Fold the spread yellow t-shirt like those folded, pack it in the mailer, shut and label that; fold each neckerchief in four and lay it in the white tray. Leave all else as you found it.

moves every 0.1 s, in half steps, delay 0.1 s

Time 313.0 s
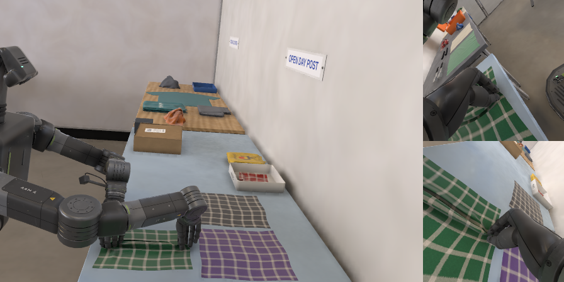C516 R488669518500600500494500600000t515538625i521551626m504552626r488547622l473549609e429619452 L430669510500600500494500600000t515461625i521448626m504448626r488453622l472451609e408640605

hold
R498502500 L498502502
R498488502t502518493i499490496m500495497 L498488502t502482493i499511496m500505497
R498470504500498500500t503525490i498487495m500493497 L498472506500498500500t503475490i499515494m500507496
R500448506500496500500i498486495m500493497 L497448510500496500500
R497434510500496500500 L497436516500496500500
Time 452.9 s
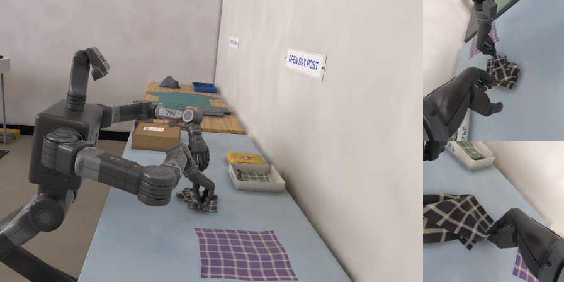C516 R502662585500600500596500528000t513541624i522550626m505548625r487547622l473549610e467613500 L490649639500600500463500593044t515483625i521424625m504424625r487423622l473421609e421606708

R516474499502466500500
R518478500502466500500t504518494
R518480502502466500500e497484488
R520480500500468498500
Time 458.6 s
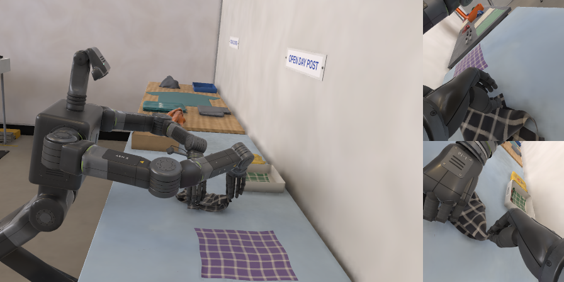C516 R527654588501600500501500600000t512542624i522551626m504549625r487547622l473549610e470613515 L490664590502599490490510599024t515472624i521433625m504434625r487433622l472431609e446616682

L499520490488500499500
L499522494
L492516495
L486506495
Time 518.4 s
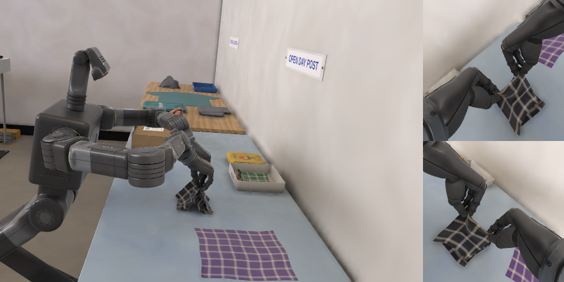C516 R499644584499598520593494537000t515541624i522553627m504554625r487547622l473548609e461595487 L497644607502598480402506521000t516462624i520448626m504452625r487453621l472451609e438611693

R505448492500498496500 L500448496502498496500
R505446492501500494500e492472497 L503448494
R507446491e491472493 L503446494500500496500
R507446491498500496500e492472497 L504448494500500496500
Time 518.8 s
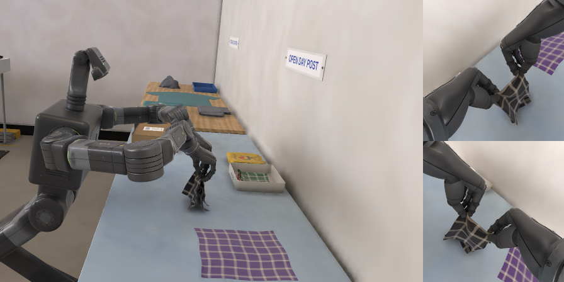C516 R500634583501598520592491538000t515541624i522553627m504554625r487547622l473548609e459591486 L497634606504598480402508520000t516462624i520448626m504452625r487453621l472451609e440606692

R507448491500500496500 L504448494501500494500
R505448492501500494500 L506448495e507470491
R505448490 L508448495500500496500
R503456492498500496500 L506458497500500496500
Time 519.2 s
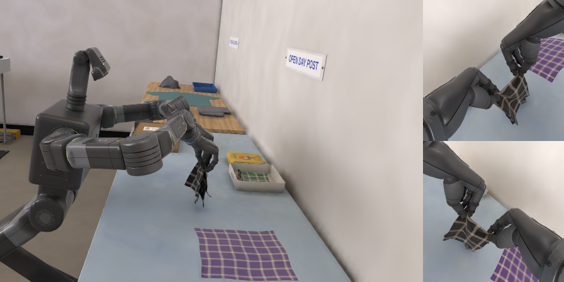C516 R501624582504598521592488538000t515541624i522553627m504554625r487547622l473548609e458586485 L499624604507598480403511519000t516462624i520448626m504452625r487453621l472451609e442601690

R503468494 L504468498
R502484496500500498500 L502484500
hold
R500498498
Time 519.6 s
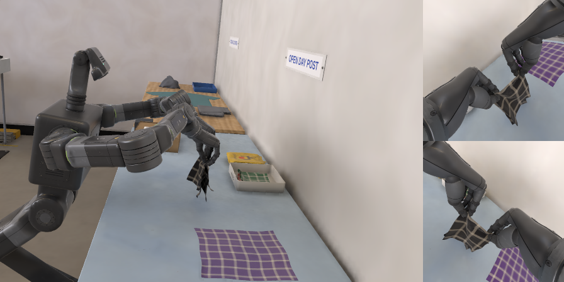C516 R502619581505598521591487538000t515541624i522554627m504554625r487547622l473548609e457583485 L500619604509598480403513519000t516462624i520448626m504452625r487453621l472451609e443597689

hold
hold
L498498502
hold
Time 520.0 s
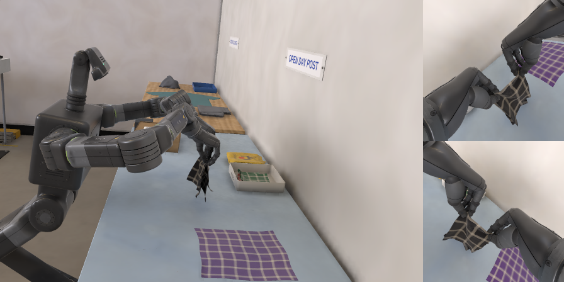C516 R502619581505598521591487538000t515541624i522554627m504554625r487547622l473548609e457583485 L500619604509598480403513519000t516462624i520448626m504452625r487453621l472451609e443597689

hold
hold
hold
hold
B500503500
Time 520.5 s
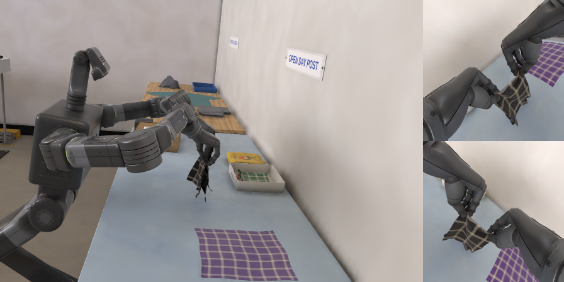C516 R502619581505598521591487538000t515541624i522553627m504554625r487547622l473548609e457583485 L500618604509598480403513519000t516462624i520448626m504452625r487453621l472451609e443597689

B501511500
B502522500
B503534500
B503546500
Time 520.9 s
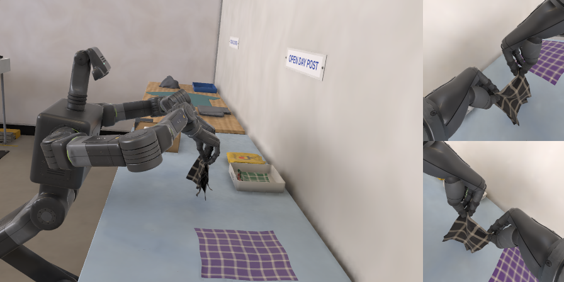C516 R502619585505598521591487538000t515541624i522554627m504554625r487547622l473548609e457583489 L500618608509598481403513519000t516462624i520448626m504452625r487453621l472451609e443597693

B504555500
B505561500
B505565500
B505567500
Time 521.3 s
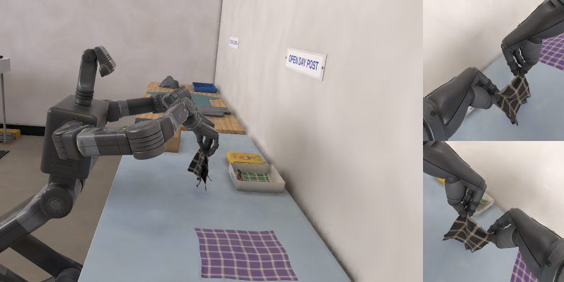C516 R501618610505598521591487538000t515541624i522554627m504554625r487547622l473548609e457583510 L499618632509598480403513519000t516462624i520448626m504452625r487453621l472451609e442597714

B505566500
B505563500
B504558500
B504551499
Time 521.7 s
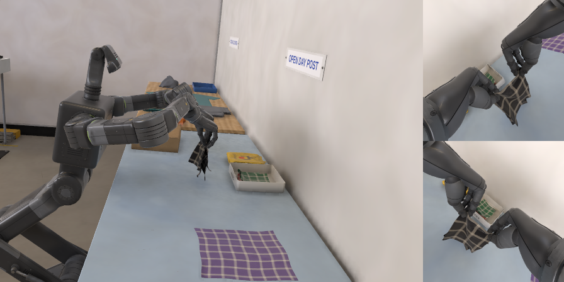C516 R501619637505598521591487538000t515541624i522554627m504554625r487547622l473548609e456583537 L498619660509598480403513519000t516462624i520448626m504452625r487453621l472451609e441597741

B503542499
B503531500
B502519501
B501507500
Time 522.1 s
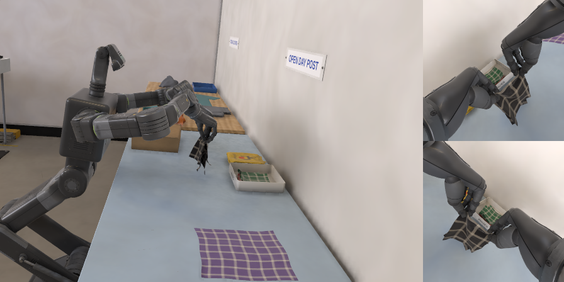C516 R500618653505598520591487538000t515541624i522553627m504554625r487547622l473548609e455583555 L498618676509598480403513519000t516462624i520448626m504452625r487453621l472451609e441597759

hold
hold
hold
hold
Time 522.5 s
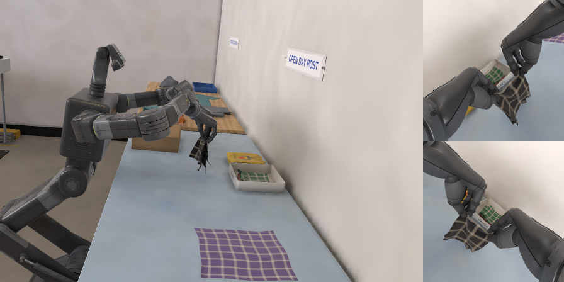C516 R500619652505598521592487538000t515541624i522553627m504554625r487547622l473548609e455583557 L498618675509598481403513520000t516462624i520448626m504452625r487453621l472451609e441597761

hold
hold
hold
R498498498 L498498498
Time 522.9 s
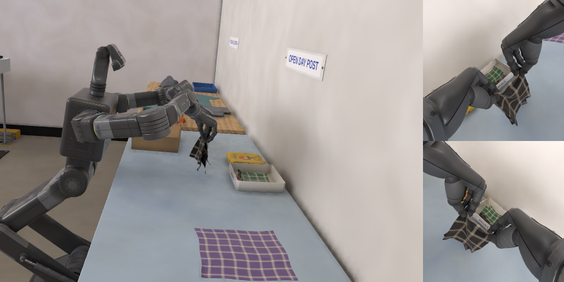C516 R501619653505598521591487538000t515541624i522554627m504554625r487547622l473548609e455583557 L498618676509598480403513519000t516462624i520448626m504452625r487453621l472451609e441597761

R498498500 L498498500
hold
hold
hold
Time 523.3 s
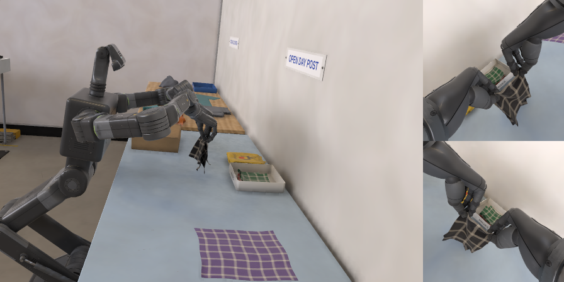C516 R500619653505598521592487538000t515541624i522553627m504554625r487547622l473548609e455583557 L498618676509598480403513519000t516462624i520448626m504452625r487453621l472451609e441597761

hold
hold
R512494501500500498500 L512494503500500496500
R528490502501500494500 L528490504501500494500
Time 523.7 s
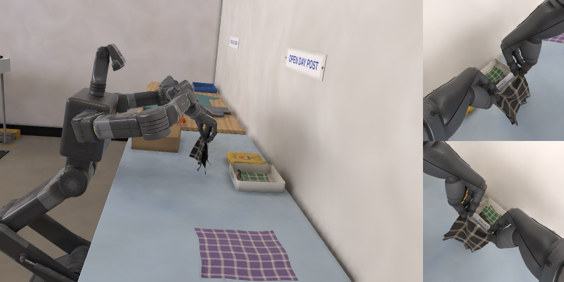C516 R501619653505598521592487538000t515541624i522553627m504554625r487547622l473548609e455583557 L498618676509598480403513520000t516462624i520448626m504452625r487453621l472451609e441597761

R546486506501500490500 L546486508501500490500
R558484507501500488500 L559484509501500488500
R566484508501500486500 L565484509501500486500
R568484508501500486500 L565486509501500486500
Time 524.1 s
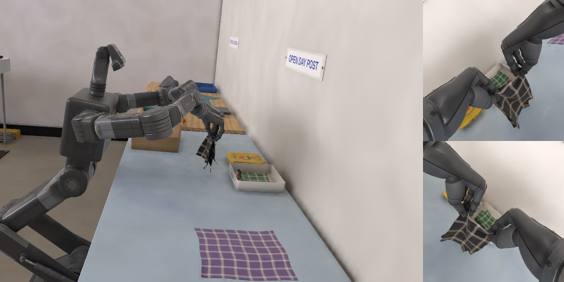C516 R510616655511597521591481538000t515541624i522553627m504554625r487547622l473548609e457584560 L508616677515597481404519520000t516462624i520448626m504452625r487453621l472451609e442598760

R566486508501500486500e512502521 L565488509503500486500
R566488506501500486500e512500523 L565488509503500486500
R566490506501500484500 L565490509501500486500
R566490506501500484500 L565492509501500484500e509502485
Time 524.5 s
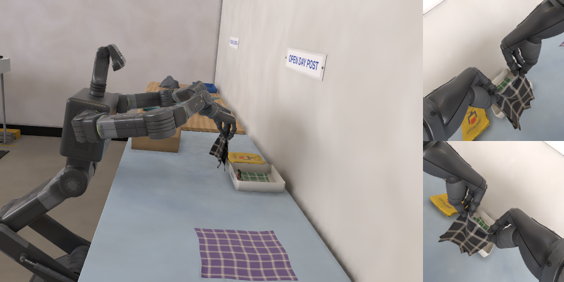C516 R524614657519596522588473538000t515541624i522553627m504554625r487547622l473548609e459584564 L522614679523596482406527520000t516462624i520448626m504452625r487453621l472451609e445598756

R566494506501500486500 L566496508501500484500
R568496504501500486500 L566496508501500484500
R568496504501500484500 L568498508501500486500
R568498504501500484500 L568498506501500484500
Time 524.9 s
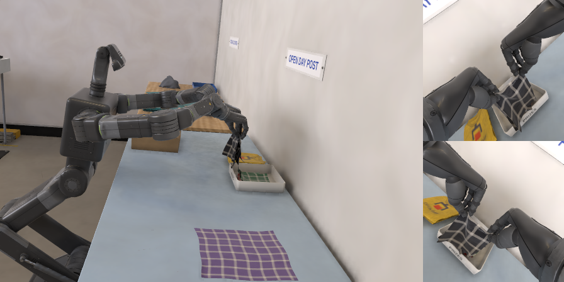C516 R538613658528593523585465538000t515542624i522554627m504554625r487547622l473548609e462587569 L535613681532593483409536521000t516462624i520448626m504452625r487453621l472451609e447599753

R568500504503502484500e513510531 L568500508501498484500
R568502504503502484500e513512533 L566504508501498484500
R568504504502500482500 L568506508501500484500
R568506504501500484500 L568508506501500484500
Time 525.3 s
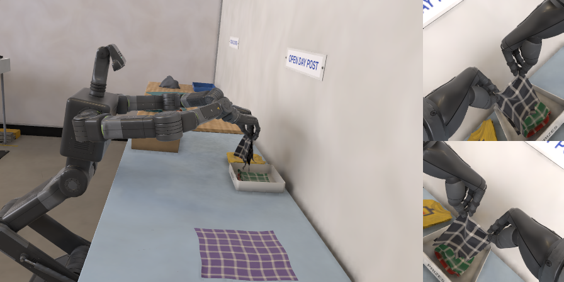C516 R552614660537590524582456537000t515542624i522554627m504554625r487547622l473548609e465589576 L549614682541590484413544521000t516462624i520448626m504452625r487453621l472451609e450601747

R566508504501500484500 L566508506501500484500
R566510504501500484500 L564508505502500482500e515508459
R564512503502500482500 L564512507502500482500e516506455
R562514503501502484500 L564516507501500484500
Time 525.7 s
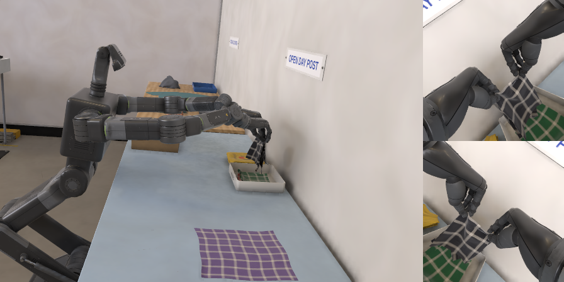C516 R566616661546585525577448537000t515542624i522554627m504554625r487547622l473548609e468593584 L563616684550585484418553521000t516462624i520449626m504452625r487453621l472451609e454603740

R560522503501502484500 L560524507501498484500
R558528503501502484500 L556528507501498484500
R546526502501500486500 L546526504503500486500
R532518501501500490500 L532520505503500490500
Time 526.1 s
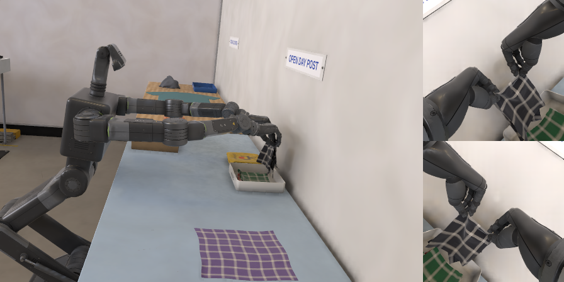C516 R578621662554580525571440536000t515542624i522554627m504554625r487547622l473548609e470599595 L576621685558580485423560522000t516462624i520449626m504452625r487453621l472451609e457605730

R514508499 L514510503
R502500498
hold
hold
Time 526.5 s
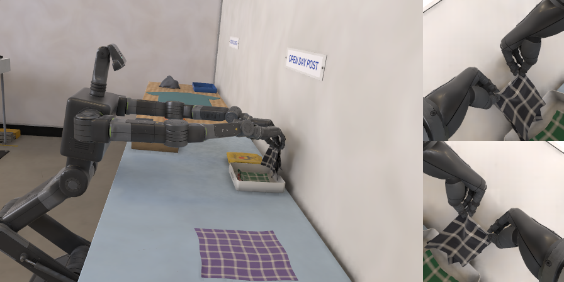C516 R582623663556578526570438536000t515542624i522554627m504554625r487547622l473548609e470602601 L579623685561578486425562522000t516462624i520449626m504452625r487453621l472451609e458606723

hold
hold
hold
hold
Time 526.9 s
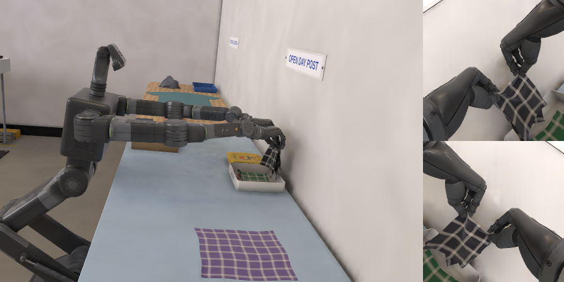C516 R582623663556578526569438536000t515542624i522554627m504554625r487547622l473548609e470602601 L579623685561578486425562522000t516462624i520449626m504452625r487453621l472451609e458606723

hold
hold
hold
hold
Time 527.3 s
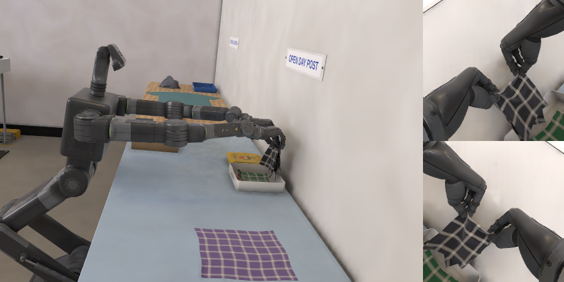C516 R582623663556578526569438536000t515542624i522554627m504554625r487547622l473548609e470602601 L579623685561578486425562522000t516462624i520449626m504452625r487453621l472451609e458606723

hold
hold
hold
hold
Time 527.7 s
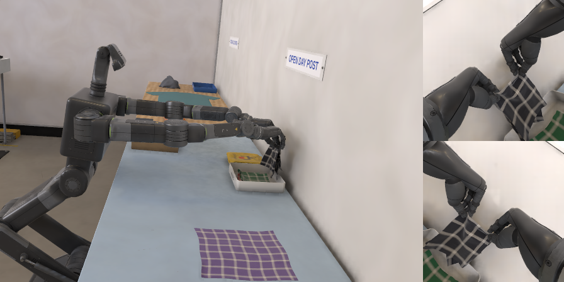C516 R582623663556578526569438536000t515542624i522554627m504554625r487547622l473548609e470602601 L579623685561578486425562522000t516462624i520449626m504452625r487453621l472451609e458606723

hold
hold
R482488498500500502500 L482490500500500502500
R466478495499500506500 L466480499499500506500
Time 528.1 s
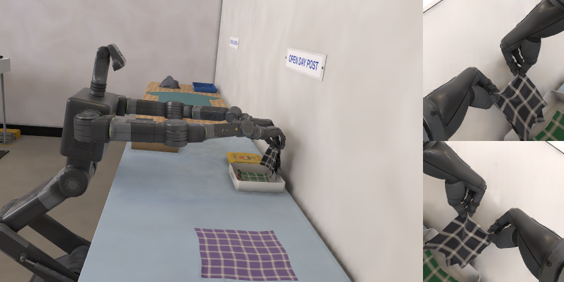C516 R582623663556578526570438536000t515542624i522554627m504554625r487547622l473548609e470602601 L579623685561578486425562522000t516462624i520449626m504452625r487453621l472451609e458606723

R448466494499500510500 L450470498499500510500
R438462493499500512500e493464441 L438466495499500514500
R432464492499500514500 L432468494499500516500
R432468492499500516500 L432470496499500516500e486480547
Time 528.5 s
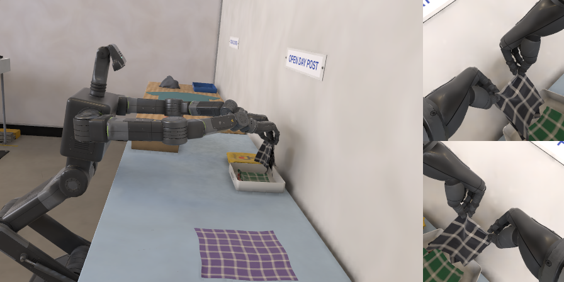C516 R572617662551582525573443537000t515542624i522554627m504554625r487547622l473548609e469597591 L570618684555582485421557522000t516462624i520449626m504452625r487453621l472451609e456605733

R432474494499500516500 L434472496499500514500e484476543
R432478494499500514500 L432474496499500514500e485480539
R430486492501500516500 L430480496499500516500
R430490492505500516500 L430482494501500516500
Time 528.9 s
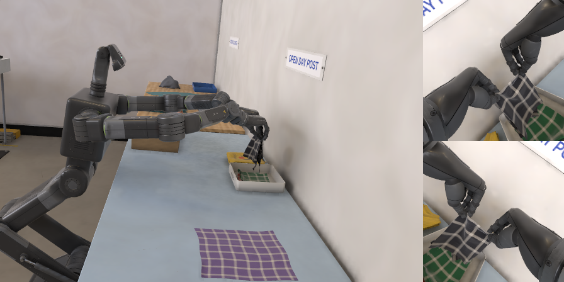C516 R559613660543587525579451537000t515542624i522554627m504554625r487547622l473548609e467591582 L557613683547587485416549521000t516462624i520448626m504452625r487453621l472451609e453601742

R426498492513498517500 L428486494503500516500
R425504490519498518500 L424488494505500516500
R421508489521496518500e479510442 L420486493507500517500
R420510491521496518500e478512446 L420488493507498517500
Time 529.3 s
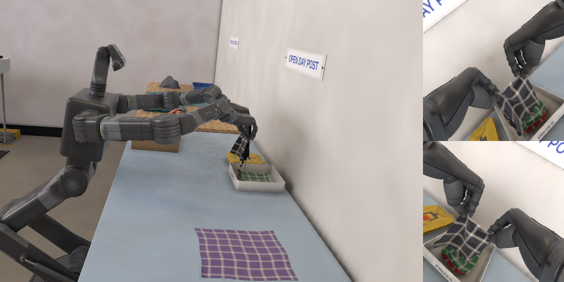C516 R545613659533589533584457533000t515542624i522554627m504554625r487547622l473548609e464591572 L543611682538592486411540521000t516462624i520448626m504452625r487453621l472451609e450599748

R424512494521496518500e478514450 L424490494507498517500
R432514496523498518500 L432492494506500519500
R444514497523498516500 L444492495507500517500e494476505
R452516498523496516500 L452494496507500515500
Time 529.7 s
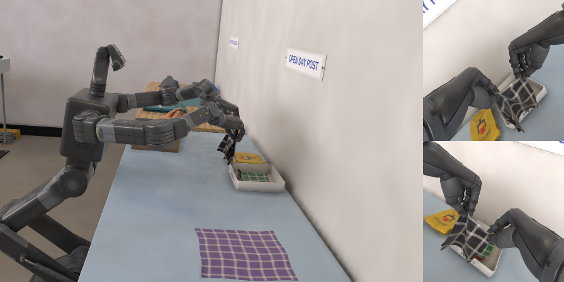C516 R531616658522586546588462529000t515542624i522554627m504554625r487547622l473548609e460593561 L528610680527596490407529522000t516462624i520448626m504452625r487453621l472451609e448595751

R460516499525496512500 L458496496507500511500
R464516501527496510500 L464498497507500509500
R466518503529496508500 L468496497507498507500
R468518503530496506500 L470496497510498505500t501484494i500513495
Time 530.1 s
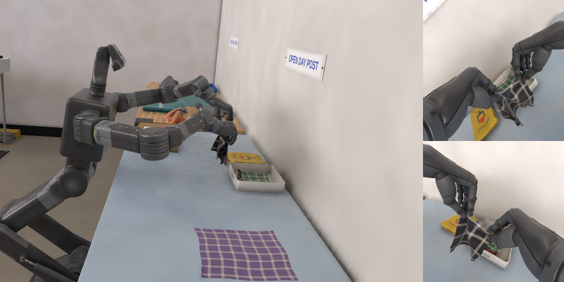C516 R523619658514578561590465525000t515542624i522554627m504554625r487547622l473548609e457600555 L521610680521598495405521523000t516462624i520448626m504452625r487453621l472451609e447592752

R469520505530496506500 L470496495510500505500t500489496i500510496m500503498
R473520508530496506500 L472498496509500507500t500491497i499508497m500502499
R477520512530498506500 L478498496507500507500i498508497m500503499
R479522512530498506500 L480498498507500507500t500489497i498509497
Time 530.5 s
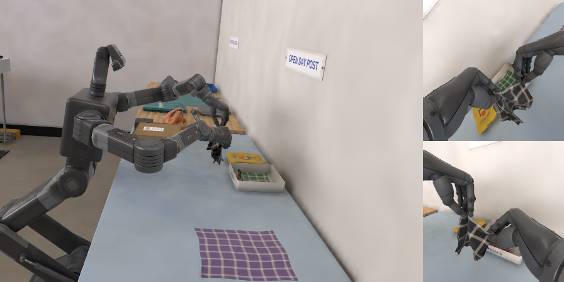C516 R517623660509564576591464520000t515542624i522553627m504554625r487547622l473548609e453609550 L515610679516599501404516523000t516462624i522449626m504452625r487453621l472451609e447589751

R483522515530496506500 L484496499507500507500t500490497
R487522515528496506500 L488496499508498505500t500491497i499508497
R491518513522498506500 L494496499508498505500
R495514510516498503500 L496498500
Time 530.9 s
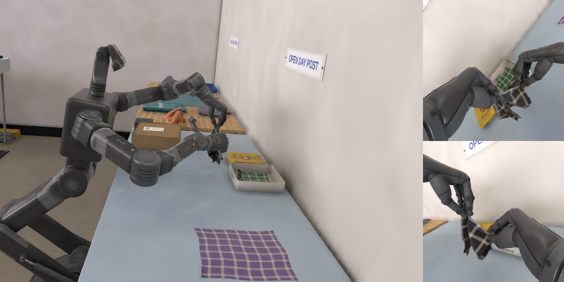C516 R514627663504549587593466515000t515542624i522553627m504554625r487547622l473548609e451620550 L513610679513599506403511523000t516463625i521450626m504452626r487453621l472451609e447587749

R498506506510500501500
R498502504504500500500
Lt500489497
R498498500 Lt500490497
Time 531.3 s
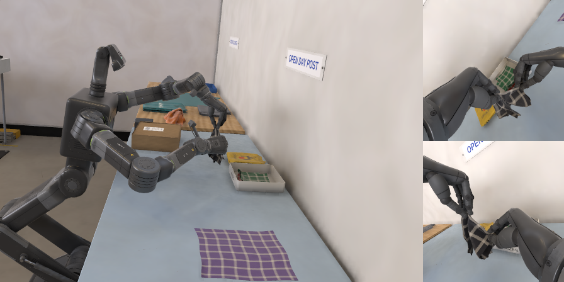C516 R514628664503544590593466513000t515542624i522553627m504554625r487547622l473548609e450626551 L513610679511599508403509523000t516463625i521450625m504452625r487453621l472451609e448587748

hold
hold
hold
L498496504
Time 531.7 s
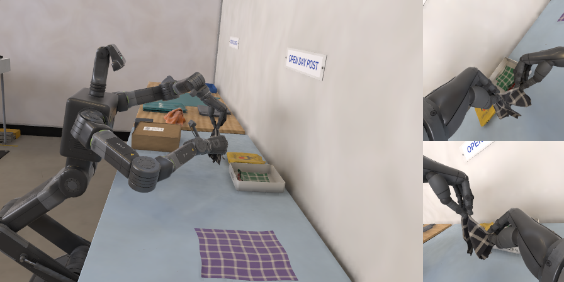C516 R514628664503544590593466513000t515542624i522553627m504554625r487547622l473548609e450626551 L513610678511599508403509523000t516463625i521450625m504452625r487453621l472451609e448587748

hold
Lt500489497
Lt500488496i499508497m501503498
Lt500486495i499509496
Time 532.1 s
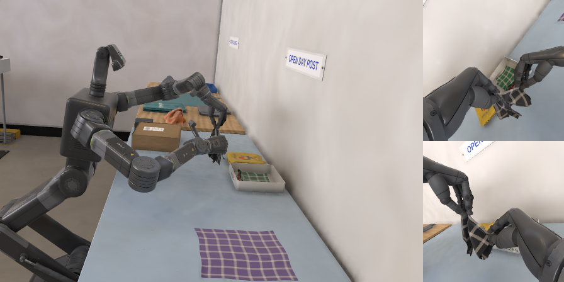C516 R514628664503544590593466513000t515542624i522553627m504554625r487547622l473548609e450626551 L513610679511599508403509523000t516463625i521450626m504452625r487453621l472451609e448587748

Lt501484494i499510496m501504498
Lt501482494i498511496
Lt501481493i498512496
Lm500505497
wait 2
Lt501481493
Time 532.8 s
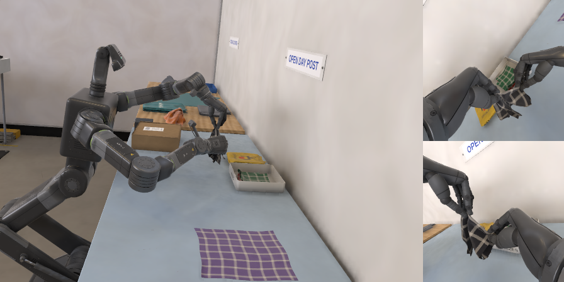C516 R514628664503544590593466513000t515542624i522553627m504554625r487547622l473548609e450626551 L513610679511599508403509523000t516462625i522450626m504452625r487453621l472451609e448587748

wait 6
R498500502
R499502508504500500500
R501508514510500501500
R502514520516500501500
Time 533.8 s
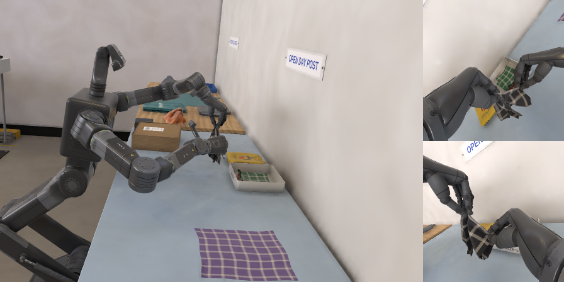C516 R514628665503542591593466513000t515542624i522553627m504554625r487547622l473548609e450627551 L513610679511599508403509523000t516462625i522450626m504452625r487453621l472451609e448587748

R504516526520500502500 Lt500483494i498511496m500504498
R505516531522500502500 Lt501482493i498512495m500505498
R505514531524500502500 Lt501481493
R502510524520500502500
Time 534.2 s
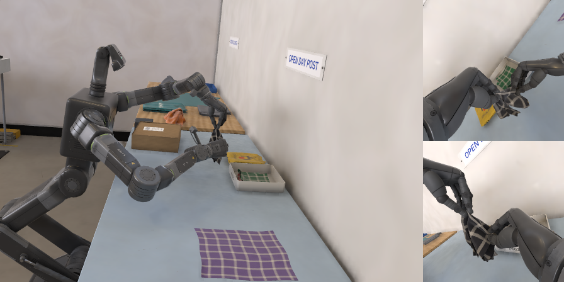C516 R515631670502530595594466508000t515542624i522553627m504554625r487547622l473548609e450637557 L513610679511599508403509523000t516462625i522449626m503452625r487453621l472451609e448587748

R500508518514500501500
R501502510508500499500
hold
hold
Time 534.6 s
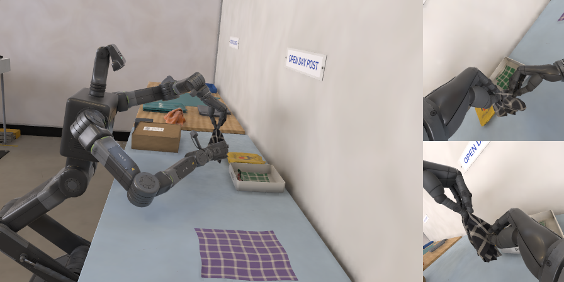C516 R516632673502521598594466505000t515542624i522553627m504554625r487547622l473548609e449645562 L513610679511599508403509523000t516461624i522449626m503452626r487453621l472451609e448587748

hold
hold
hold
hold
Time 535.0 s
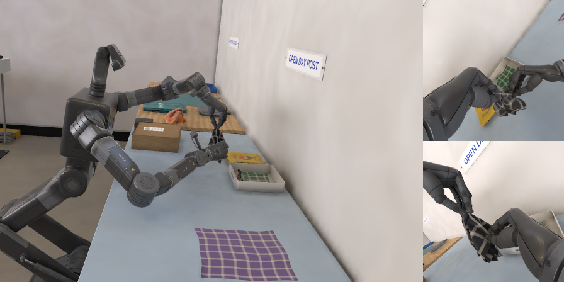C516 R516632673502521598594466505000t515542624i522553627m504554625r487547622l473548609e448645562 L513610679511599508403509523000t516461624i522449626m503452626r487453621l472451609e448587748

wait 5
Rt502516493i498487495l500501501
Rt501506497i499496498m500502500r500507501l498507501
Rt500492499i499509499m500511500r499516501l498517501
Rt500484501i499514500m500514501r500519500l500517500
Rt500482501i499517500m500512501r501512499l501514499 Lt501483494
